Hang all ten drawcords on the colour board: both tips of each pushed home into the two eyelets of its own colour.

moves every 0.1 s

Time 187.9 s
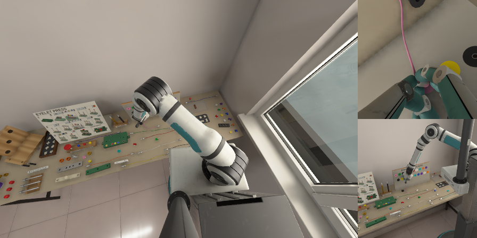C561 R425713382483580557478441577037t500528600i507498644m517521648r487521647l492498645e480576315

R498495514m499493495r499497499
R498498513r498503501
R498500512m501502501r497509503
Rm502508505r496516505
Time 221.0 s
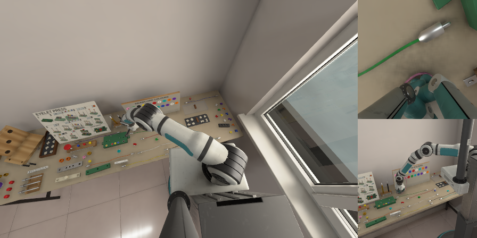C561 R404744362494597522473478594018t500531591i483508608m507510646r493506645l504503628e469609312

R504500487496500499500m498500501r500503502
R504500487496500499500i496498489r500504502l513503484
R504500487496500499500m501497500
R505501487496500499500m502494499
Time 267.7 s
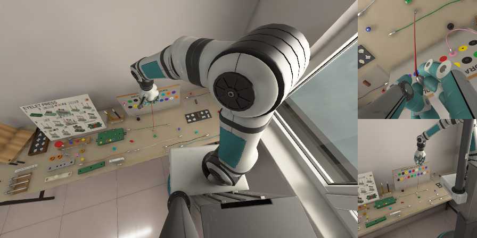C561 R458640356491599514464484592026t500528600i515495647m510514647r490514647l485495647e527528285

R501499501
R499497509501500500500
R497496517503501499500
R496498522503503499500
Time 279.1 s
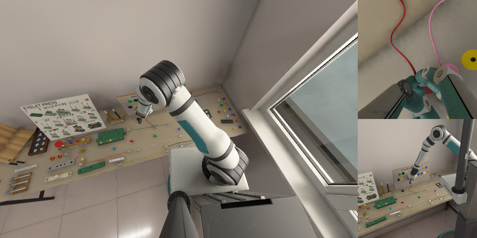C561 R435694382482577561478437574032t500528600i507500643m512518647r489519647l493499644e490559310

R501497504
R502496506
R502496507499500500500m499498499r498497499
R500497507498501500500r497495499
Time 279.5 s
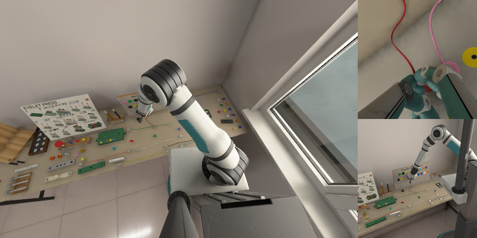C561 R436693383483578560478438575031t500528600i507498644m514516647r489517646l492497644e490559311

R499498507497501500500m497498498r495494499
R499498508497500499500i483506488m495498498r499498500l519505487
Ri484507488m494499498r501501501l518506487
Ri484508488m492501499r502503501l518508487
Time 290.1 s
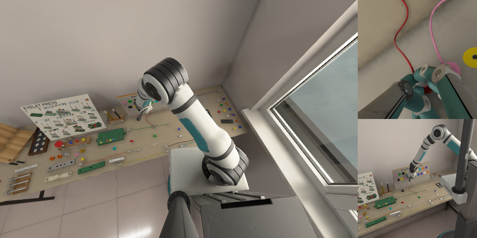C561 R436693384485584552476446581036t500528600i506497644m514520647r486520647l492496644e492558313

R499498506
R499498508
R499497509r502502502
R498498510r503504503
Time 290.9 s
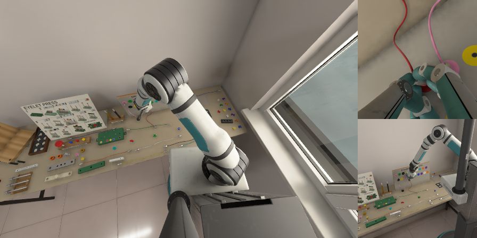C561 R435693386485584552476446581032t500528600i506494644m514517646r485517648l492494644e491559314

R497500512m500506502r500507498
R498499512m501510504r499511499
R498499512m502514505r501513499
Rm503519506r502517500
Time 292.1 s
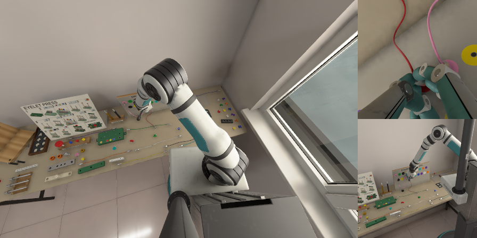C561 R435693386485584553476445580029t500528600i506495644m513515644r486515645l492495644e491559314

R503498495m504517504r498517505
R503498497m504519506r496519504
hold
Rm499495501r498496496
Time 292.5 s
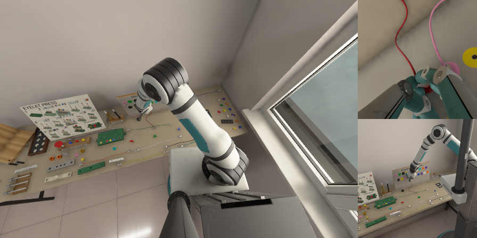C561 R436693383484583553477444580042t500528600i507501643m515526648r485526649l492500644e492558312

Rm498489498r495493496
R501497501m497484497r494491496
Ri494501496m500494497r498496498l508501494
Ri509497501m501503500r502501501l491497501
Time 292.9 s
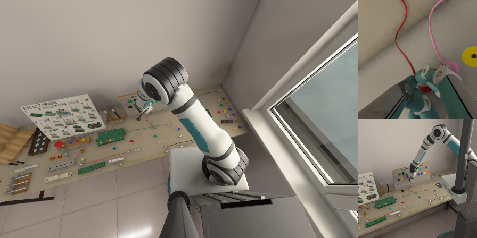C561 R436693383484583553477445580033t500528600i507500644m513513646r480517645l492499644e492558312

Rm502507501r504503502
Ri510498500m502506501r503503502l490498500
Ri507498502m501504500l494498502
Ri502498502l499499502
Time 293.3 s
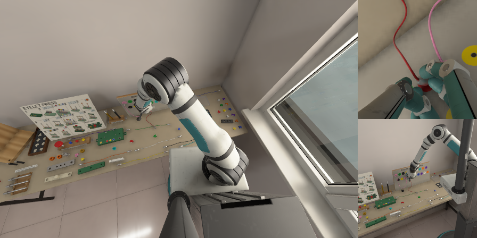C561 R436692384484583553477444580037t500528600i516497644m515520647r484521647l483496644e492558311

Rl501499502
Ri498499501l503499501
hold
hold
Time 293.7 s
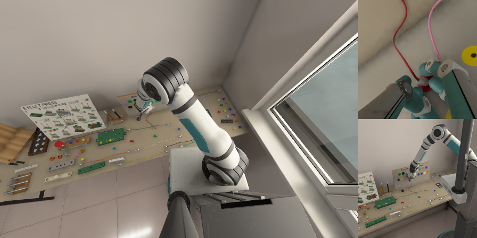C561 R436692384484583553477444580038t500528600i516495646m515521647r484521647l484495646e492558311

hold
R502498498
R504494490
R507491481
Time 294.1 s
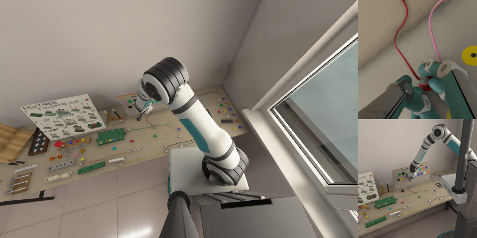C561 R436692382484583553477445580038t500528600i516495646m515521647r484521647l485495646e493556310

R509491479496500499500
R511494481491500497500
R512498485489500496500
R510502491489500497500
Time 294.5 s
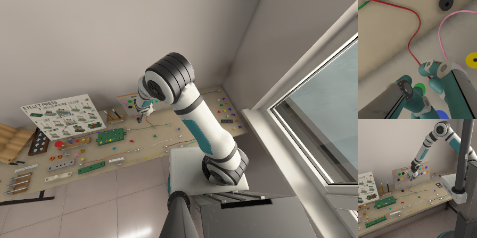C561 R441690374488589544475454585038t500528600i516495646m515521647r484521647l485495646e495552308

R507504496489500497500
R506504497489500497500
R507505497490500497500
R508506496489500497500
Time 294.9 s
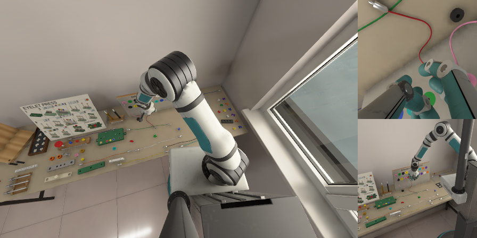C561 R443692372492595530473469591038t500528600i516495646m515521647r484521647l485495646e497553311

R511508493484500495500
R513509491481500495500
R511508491483500496500
R509506493488500498500
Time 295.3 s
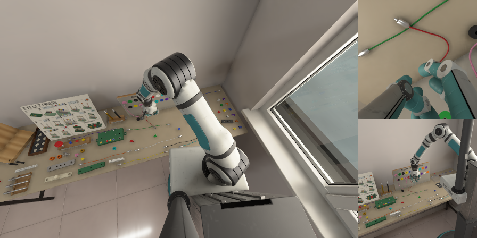C561 R448696369499600506472494596038t500528600i516495646m515521647r484521647l485495646e497557316

R505503496494500499500
hold
hold
hold
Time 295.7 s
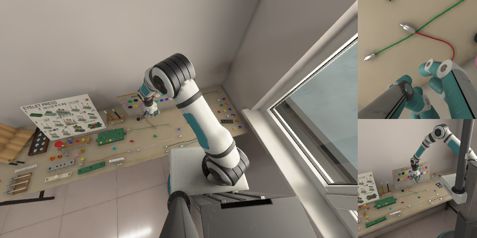C561 R449697368500600501472499596038t500528600i516495646m515521647r484521647l485495646e497559318

R510496500499505500500
R520493501499511500500
R530490502498516500500
R536488503498520500500
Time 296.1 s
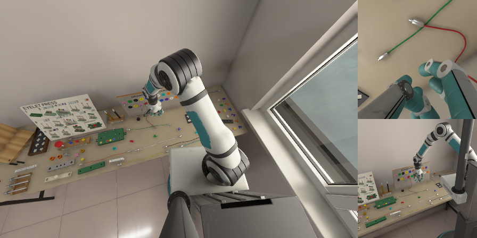C561 R459694369500600498490502600038t500528600i516495646m515521647r484521647l485495646e501556318

R540488505498522500500
R542488505497523500500
R542487505497524500500
R541487505498524500500
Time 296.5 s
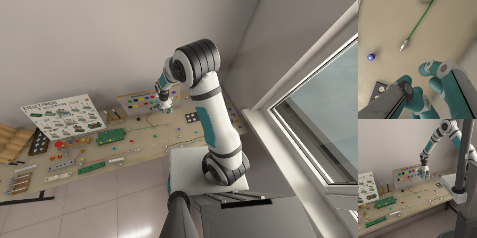C561 R476689371498600494526506596038t500528600i516495646m515521647r484521647l485495646e511549319

R539488505498522500500
R535490505498519500500
R528491504498515500500
R522493502499511500500
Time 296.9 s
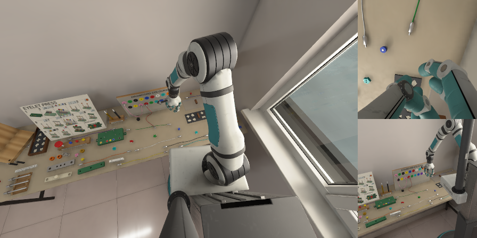C561 R490685374496600492550509586038t500528600i516495646m515521647r484521647l485495646e520546319

R513496501500506500500
R505498499500502500500
R501499499
hold
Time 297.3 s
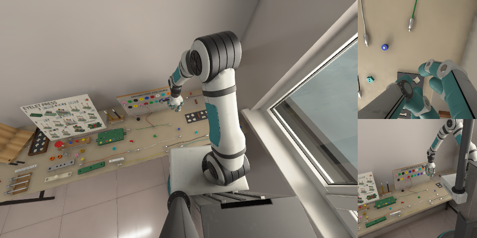C561 R492685374496600492554509584038t500528600i515495646m515521647r484521647l485495646e522545318

hold
hold
B500501500
B499506500
B498512500
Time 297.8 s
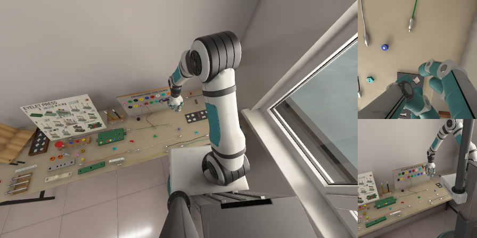C561 R491685374496600492553509584038t500528600i515495646m515521647r484521647l485495646e521545318

B496518500
B495524500
B495530500
B494535500
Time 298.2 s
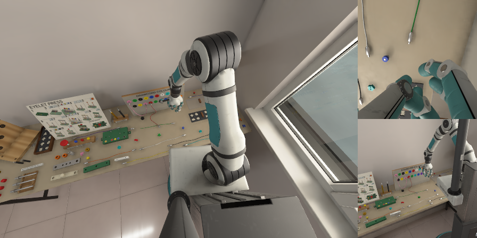C561 R491685374496600492553509584038t500528600i515495646m515521647r484521647l485495646e521545318

B493540500
B491544501
B491548501
B490552500
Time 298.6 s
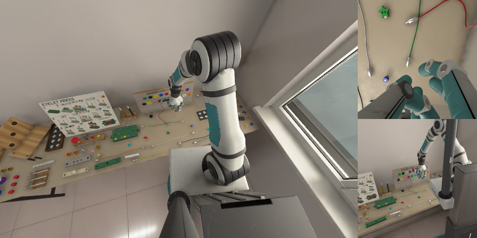C561 R491685374496600492553509584038t500528600i515495646m515521647r484521647l485495646e521545318

B490554500
B490556500
B489557500
B489558500
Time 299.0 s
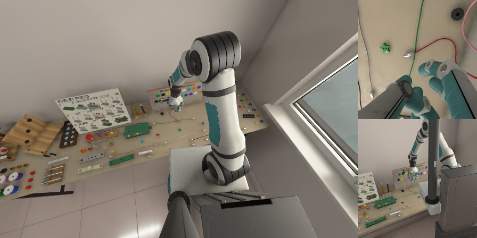C561 R491685374496600492553509584038t500528600i515495646m515521647r484521647l485495646e521545318

B489559501
B489558501
B489557500
B490555500
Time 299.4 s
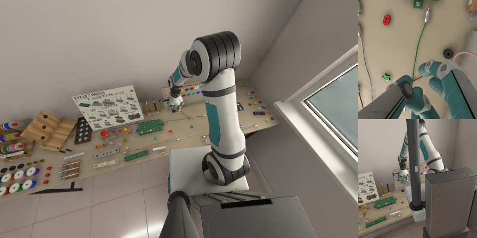C561 R492685374496600492553509584038t500528600i515495646m515521647r484521647l485495646e522545318

B491552500
B491549501
B491546501
B492542500
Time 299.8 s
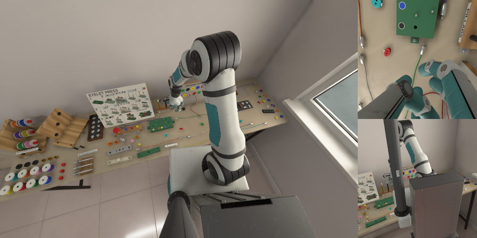C561 R492685374496600492553509584038t500528600i515495646m515521647r484521647l485495646e522545318

B493536500
B494531500
B495526500
B497520500
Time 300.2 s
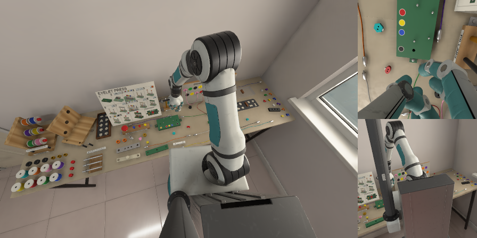C561 R492685374496600492553509584038t500528600i515495646m515521647r484521647l485495646e522545318

B498514500
B499508500
hold
hold
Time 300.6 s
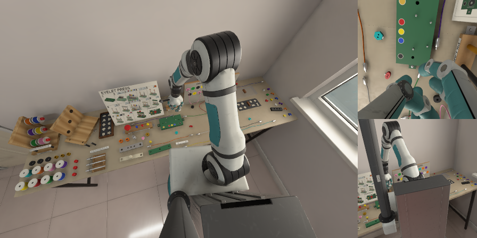C561 R492685374496600492553509584038t500528600i515495646m515521647r484521647l485495646e522545318

R510498499500506500500
R520496499499513501500
R529495500499519502500
R537494501499524502500
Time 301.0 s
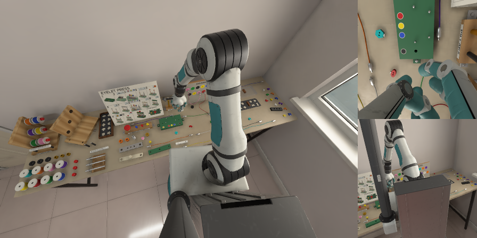C561 R499684374493599492567510573038t500528600i516495646m515521647r484521647l485495646e526543318

R542495502498527502500
R543496502498527502500
R544499503499527502500
R545502504499527502500
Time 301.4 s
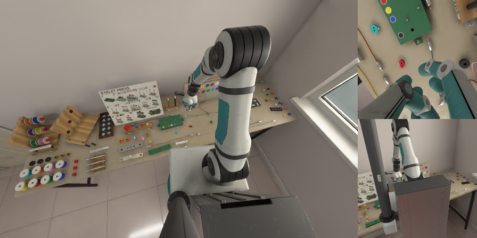C561 R517683376487599494590515540038t500528600i515495646m515521647r484521647l485495646e536541317

R545505505500527502500
R546508506500527502500
R547510506500526503500
R547512507500525503500
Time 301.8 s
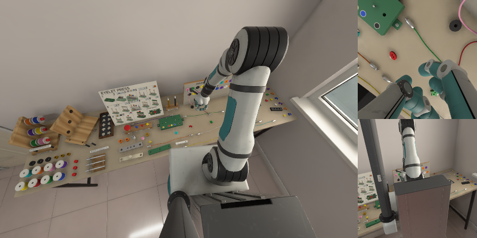C561 R537686379481598500598519500038t500528600i516495646m515521647r484521647l485495646e547542320

R547515508501525503500
R546518509501524502500
R546521509501524502500
R544522510501523502500
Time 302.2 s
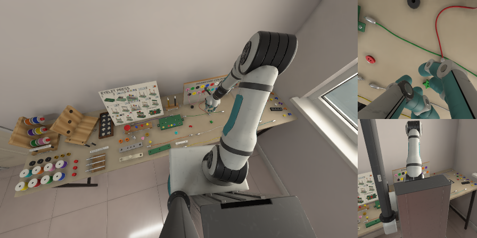C561 R557694384478597508590523464038t500528600i516495646m515521647r484521647l485495646e558548325

R540520508502520502500
R535518507502517502500
R528514505502514501500
R520510504501510500500
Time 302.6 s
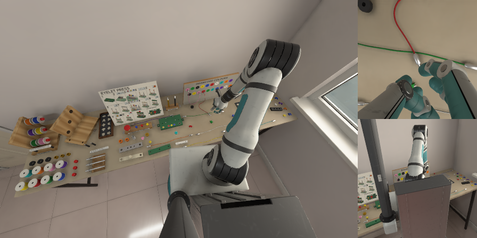C561 R572703388478596516577527442038t500528600i516495646m515521647r484521647l485495646e567555329

R510504502501505500500
hold
hold
R499499499
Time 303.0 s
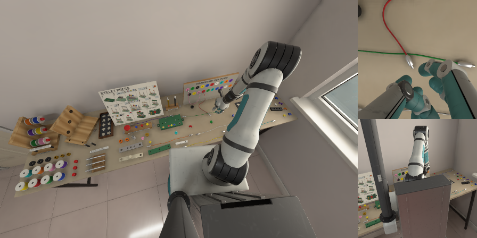C561 R575704389479596518574528439038t500528600i515495646m515521647r484521647l485495646e569556329

hold
hold
R499500499
R498500499
hold
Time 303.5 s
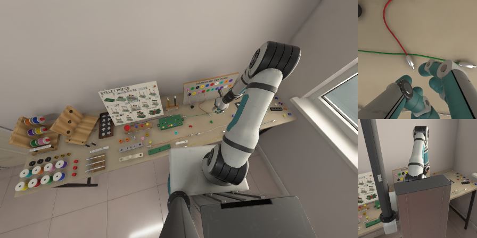C561 R574704389479596518574528439038t500528600i515495646m515521647r484521647l485495646e569556330

R500499499500501500500
hold
hold
R492507500499504499500
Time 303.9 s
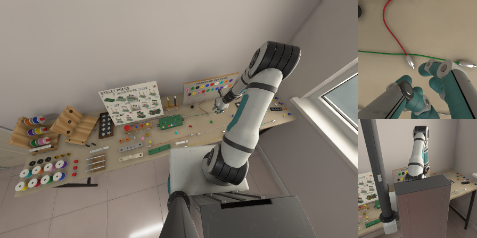C561 R574704389479596518573527438038t500528600i516495646m515521647r484521647l485495646e569556330

R483515502498508497500
R479521503497509497500
R480523502497509497500
R485524502498507498500
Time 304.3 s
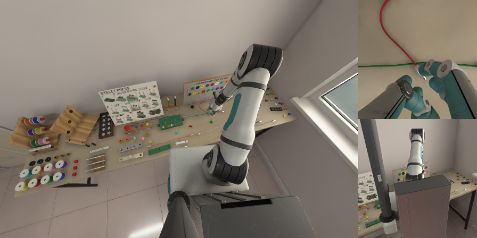C561 R566714390486598516565521427038t500528600i515495646m515521647r484521647l485495646e564561335

R490524503499505499500
R495520503
R497513501
R499505500
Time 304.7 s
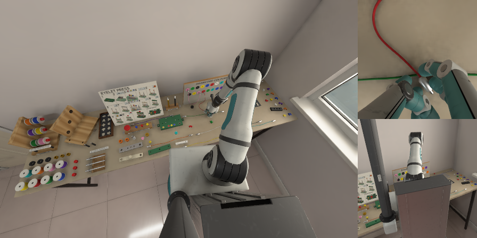C561 R563722391487598515563520425038t500528600i515495646m515521647r484521647l485495646e562567340

R500501500
hold
R501499499
hold
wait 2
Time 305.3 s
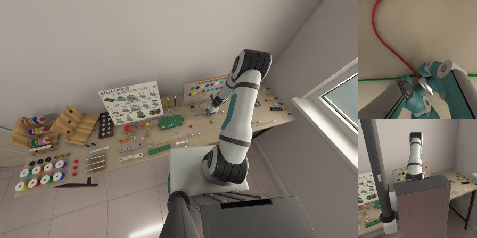C561 R563722391487598516563521425038t500528600i515495646m515521647r484521647l485495646e562568341

R501499499
hold
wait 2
Rm494492500r506492500
hold
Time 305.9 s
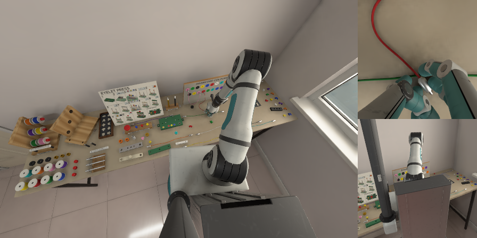C561 R564722391487598516563521425033t500528600i515495646m513518647r486518647l485495646e562568341

hold
Rm496495499r504495499
Rm495494498r506495498
Rm493494497r508495497
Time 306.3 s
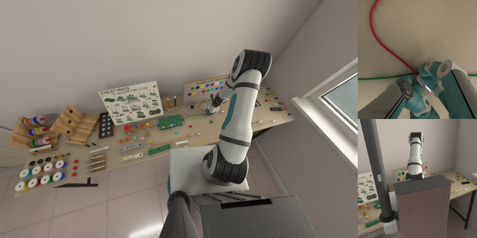C561 R564722391487598516563521425024t500528600i515495646m511512647r489512647l485495646e562568341

Rm492495497r510496497
Rm491498497r510498497
Rm490501496r510501496
hold
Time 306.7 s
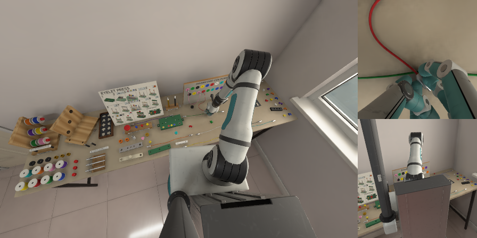C561 R564722391487598516563521425023t500528600i516495646m511511647r490511647l485495646e562568341

hold
hold
R502489497
R504478496500499500500
